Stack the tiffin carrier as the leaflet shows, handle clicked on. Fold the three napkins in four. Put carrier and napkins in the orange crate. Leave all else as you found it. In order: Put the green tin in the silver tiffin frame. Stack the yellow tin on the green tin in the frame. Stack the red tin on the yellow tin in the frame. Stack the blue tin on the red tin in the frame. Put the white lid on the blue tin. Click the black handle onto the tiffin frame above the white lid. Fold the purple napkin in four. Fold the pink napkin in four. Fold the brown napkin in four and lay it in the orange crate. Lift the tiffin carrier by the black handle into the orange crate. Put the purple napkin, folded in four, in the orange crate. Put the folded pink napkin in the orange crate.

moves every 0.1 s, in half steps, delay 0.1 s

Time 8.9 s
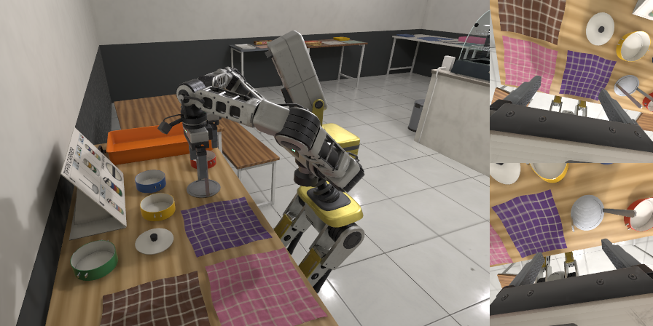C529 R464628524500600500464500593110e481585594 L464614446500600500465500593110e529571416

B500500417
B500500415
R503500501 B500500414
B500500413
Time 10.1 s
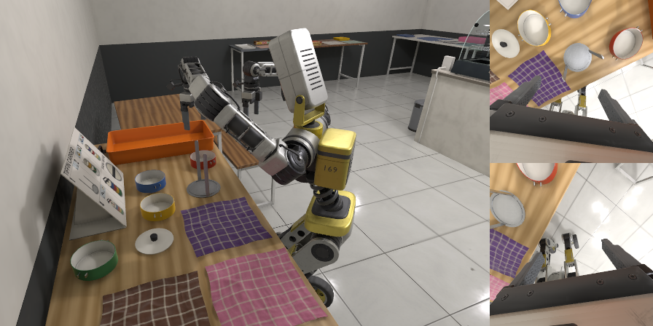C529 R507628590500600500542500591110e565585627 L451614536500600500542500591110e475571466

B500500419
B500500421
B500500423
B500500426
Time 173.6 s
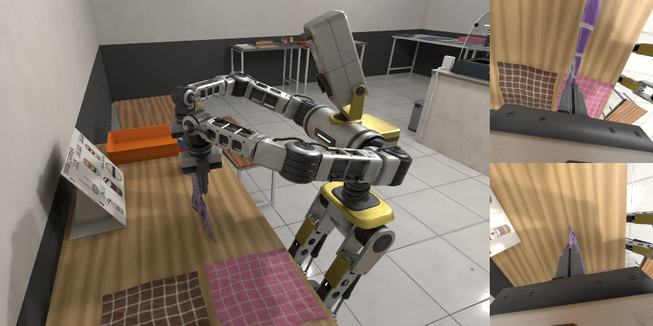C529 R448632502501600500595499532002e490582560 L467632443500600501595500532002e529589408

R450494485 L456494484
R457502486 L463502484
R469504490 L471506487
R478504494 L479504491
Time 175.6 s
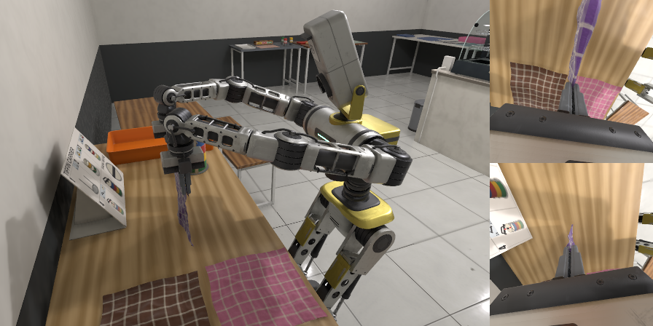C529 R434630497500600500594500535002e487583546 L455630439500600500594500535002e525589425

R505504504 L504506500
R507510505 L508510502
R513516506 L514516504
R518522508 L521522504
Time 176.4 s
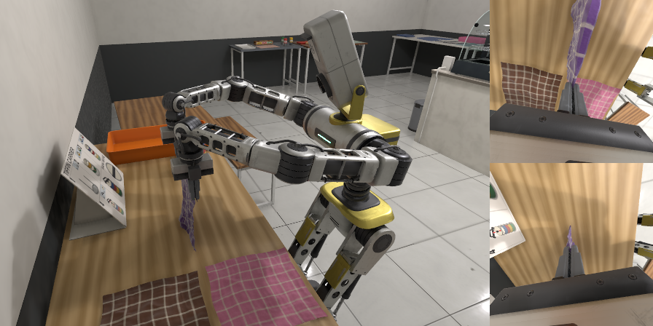C529 R440637500500600500594500535002e488585553 L462637441499600500594501535002e527592413

R542544517 L545546513e513516458
R543546519 L545544513e515516461
R545546518 L545544513
R544546516 L545546513
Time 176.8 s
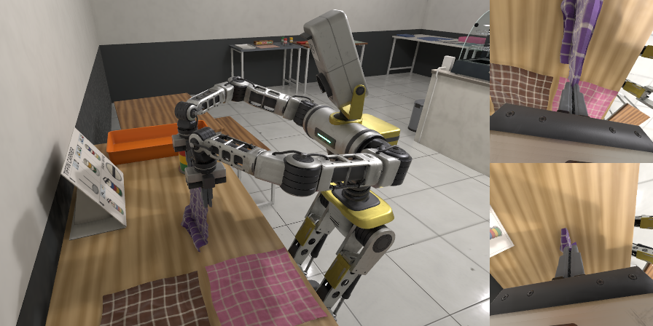C529 R449647503500600500594500535002e489587562 L470646444499600500594501535002e530595404

R542546517 L545546513
R542546517 L545546513
R542546517 L545544513
R542546517e511508526 L545546513
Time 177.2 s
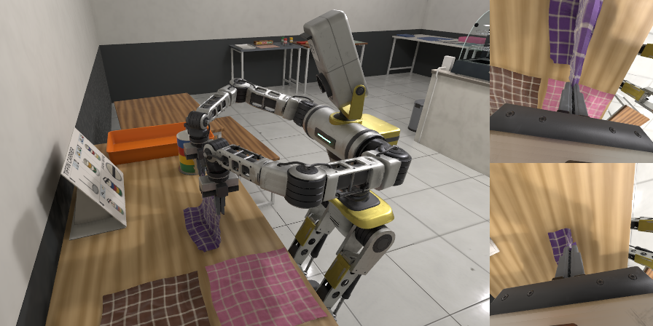C529 R458656506500600500594500535002e491591569 L479656448499600500594501535002e532599399

R542546517 L545546513
R542544517 L543546514
R543546519 L542546513e506512490
R542546517 L542546513
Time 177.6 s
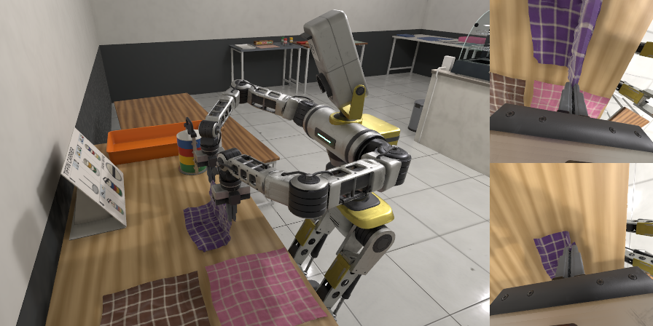C529 R466665510500600500594500535002e493593574 L488665451499600500594501535002e534603395

R542548517 L545546513
R541548515 L545548513
R541546515500500500500 L544546512
R544546516 L544546512
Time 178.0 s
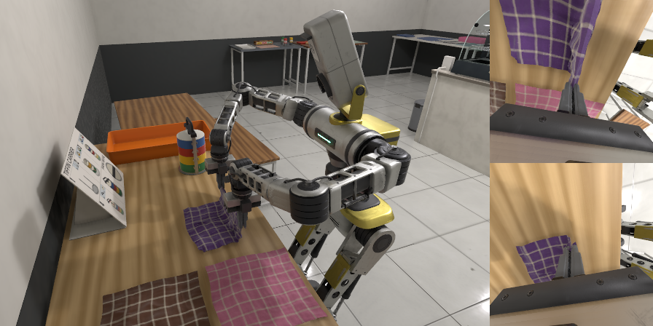C529 R475675513500600500594500535002e494597578 L496675454499600500594501535002e535607394

R542546517 L545546513
R542546517 L545546513499500498500
R540540516 L540540514
R536534514 L537536511
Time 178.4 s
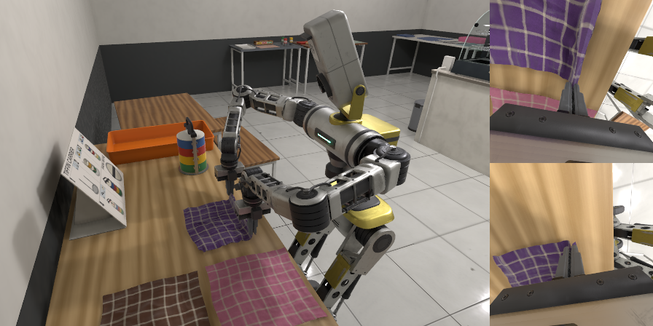C529 R482683515500600500594500535002e496601581 L504683457499600500594501535002e535612394

R529530511e502508503 L530530508
R522526510e501504502 L525526507
R517520509 L519520505
R512516505 L513514502
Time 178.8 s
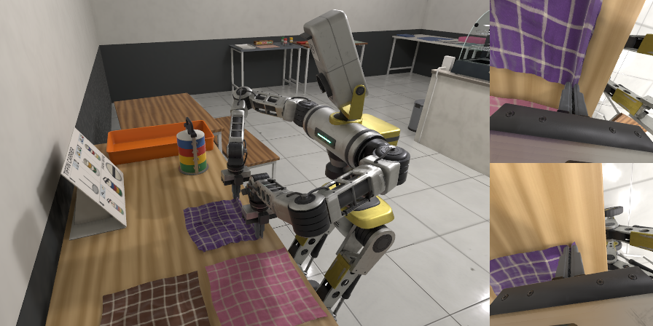C529 R489690518500600500594500535002e497603582 L510690459500600500594500535002e535616394

R506508503 L509508499
hold
hold
hold
R501506502 L502506499
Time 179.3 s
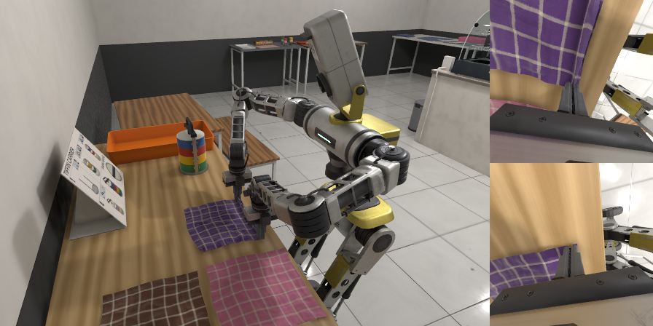C529 R490692518500600500594500535002e497604583 L511692460500600500594500535002e535617394

R501510502500500500512 L503510498499500498512
R506508503 L509508499
R513502506500500500519 L513502502500500500519
R516502507 L516502504
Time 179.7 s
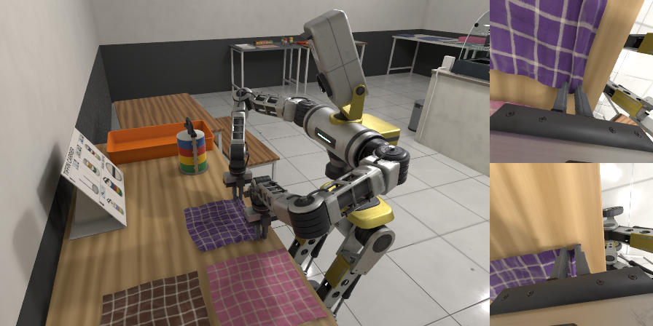C529 R490693518499600500594501535014e497605583 L512693460500600500594500535014e535617394

R515502505502500499509 L515504505500500500509
R512502505e503510505 L514502504499500498500
R512502505500500500510 L514502504499500498510
R512502505 L514502504
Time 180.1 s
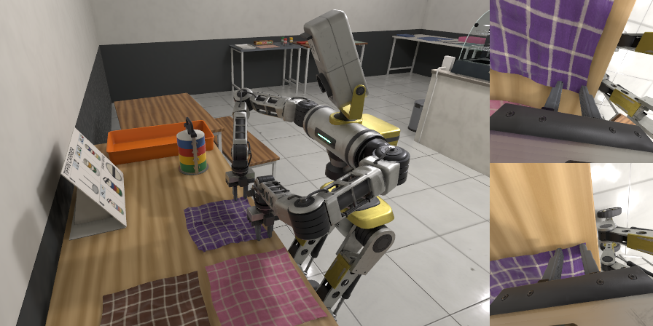C529 R493693520500600500594500535042e498606584 L515693461500600500594500535041e535618394

R511504503 L514502504
R508504502
hold
hold
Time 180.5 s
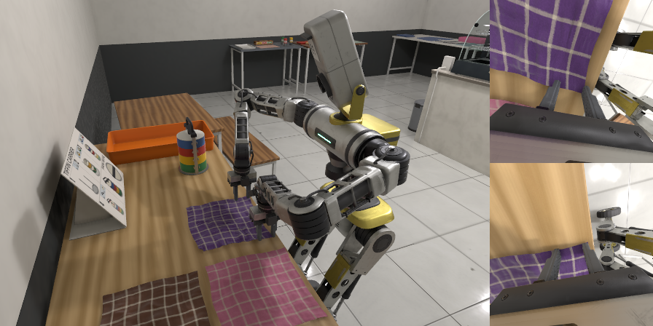C529 R495693520500600500594500535042e499606585 L516693461500600500594500535041e535618394

hold
R502494499 L503494501
R500486500500500500503 L500484500500500500503
R494476497 L493474500e497478499
R485470495 L482470497
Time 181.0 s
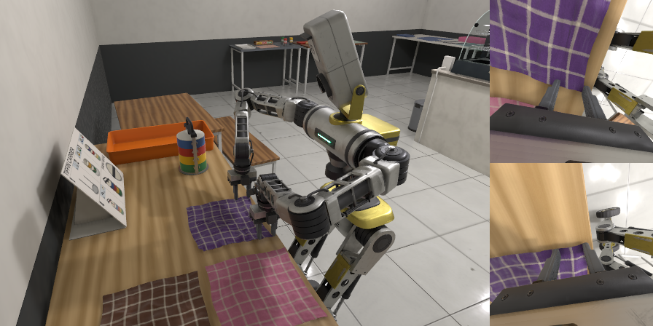C529 R495691520500600500594500535043e499606586 L516691461500600500594500535043e535617394

R469476490500502500500 L465478495
R454488485 L447490492502502499500
R445496481500502500500 L438496489500504500500
R443498482500502500500 L438498489
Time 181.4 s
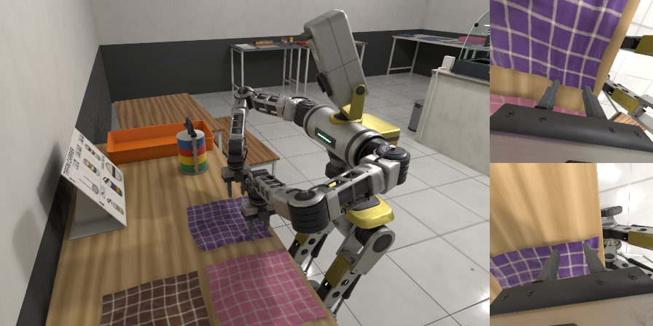C529 R487687518500600500594500534045e498604584 L507687459500600500594500534044e535614395

R444498484500504500500 L439498491500502500500
R447500484 L441500490500502500500
R453506486e483498471 L447506489500502500500
R461510488 L458510492
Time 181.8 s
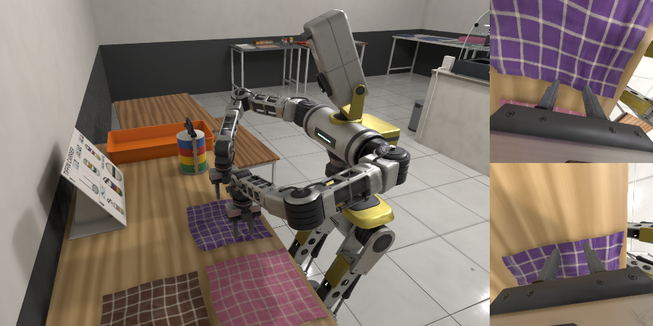C529 R476687514500600500595500532045e494604579 L495686457500600500595500532044e533614398

R472510491 L470512492e494498510
R481508495 L480508493e497498506
R492506498 L489504497
L497502499
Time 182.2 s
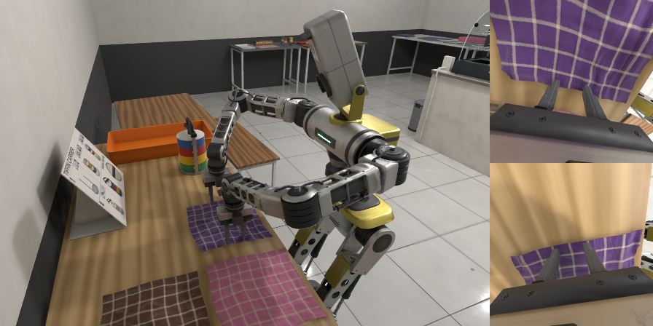C529 R470689512500600500595500532045e492604575 L489688456500600500595500532044e531615400

hold
R500500500
L500502500
R500508500 L499510503
R503516501 L498518504
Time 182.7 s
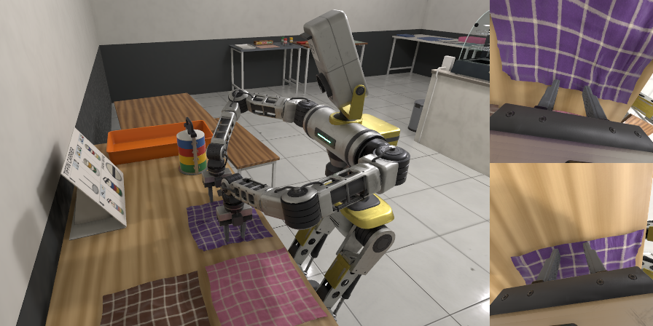C529 R470689512500600500595500532045e492604574 L489689456500600500595500532044e531615400

R501520502 L499518503
R501516502 L501514502
R500510500 L500510500
R500506500 L500506500
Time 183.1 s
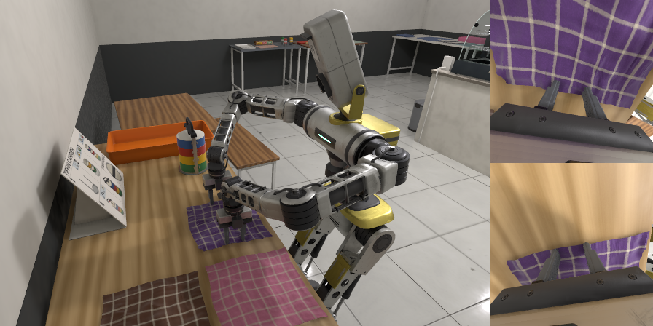C529 R470692513500600500595500532045e491605574 L489692456500600500595500532044e531617401

L500504500
hold
hold
R500502500500500500495 L500504500500500500495
hold
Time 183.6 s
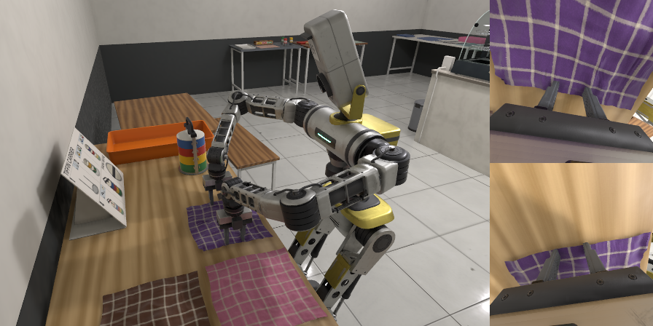C529 R470693513500600500595500532045e491606574 L489693456500600500595500532044e531618401

R500502500500500500495
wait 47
R500502500500500500493 L500504500500500500493
hold
hold
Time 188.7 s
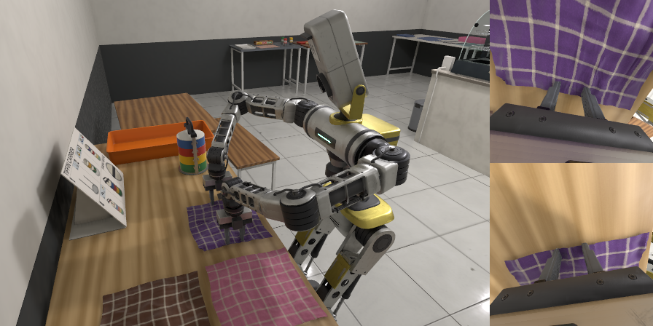C529 R470693513500600500595500532038e491606574 L489693456500600500595500532040e531618401

hold
R498502501500500500493 L500504500500500500493
hold
hold
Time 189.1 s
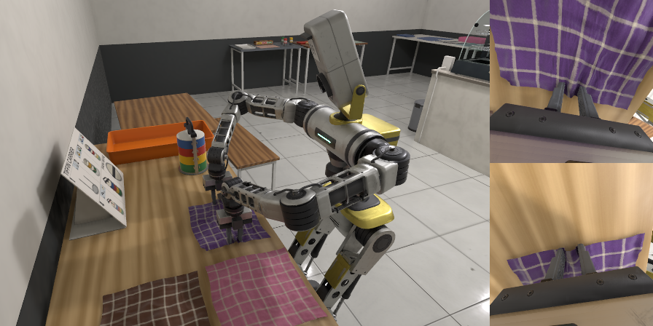C529 R470693513500600500595500532026e491606574 L489693456500600500595500532026e531618401

hold
R500502500500500500494 L500504500500500500494
hold
hold
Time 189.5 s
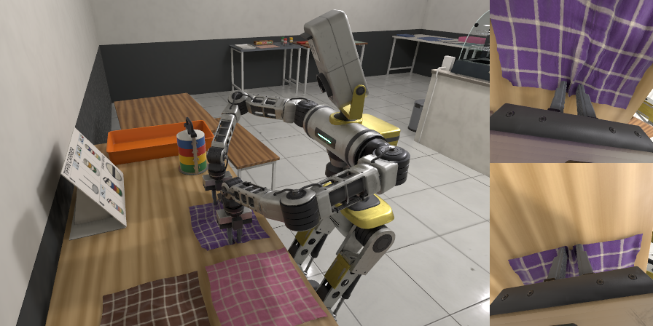C529 R470693513500600500595500532020e491606574 L489693456500600500595500532020e531618401

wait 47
R499502498500500500493 L500504500500500500493
hold
hold
hold
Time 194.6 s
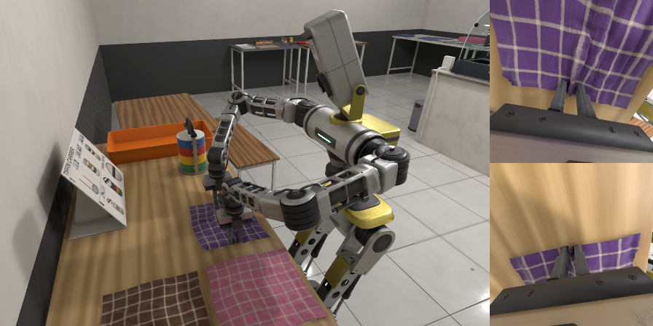C529 R470693512500600500595500532013e491606574 L489693456500600500595501532020e531618401

hold
hold
hold
hold
R498502501500500500496 L500504500502500499495
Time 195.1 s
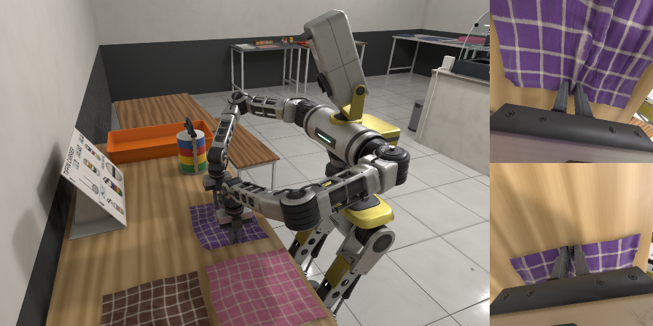C529 R470693512500600500595500532013e491606574 L489693456500600500595501532013e531618401

hold
R500502500500500500497
hold
R500502500500500500495 L500504500500500500495
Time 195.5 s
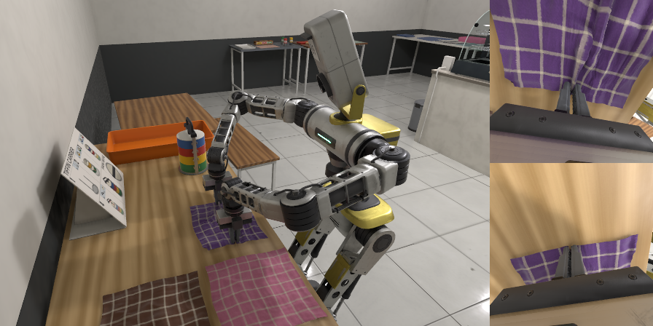C529 R470693513500600500595500532003e491606574 L489693456500600500595500532007e531618401

hold
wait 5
R498496501 L502498499
R498490501 L502490499
R498480501 L500480500
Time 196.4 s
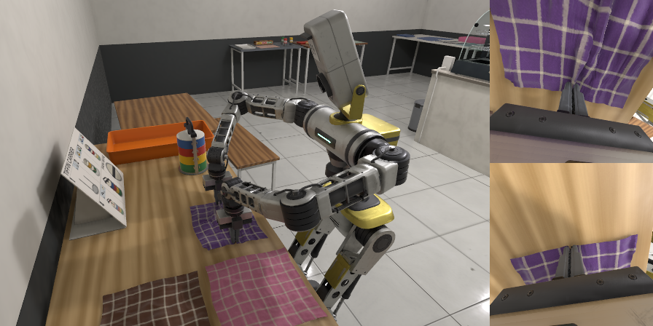C529 R470693513500600500595500532002e491605574 L489692456500600500595500532002e531618401

R500472500 L500472500
R497464499 L499466498
R496458498 L498460497
R494452497 L496452493
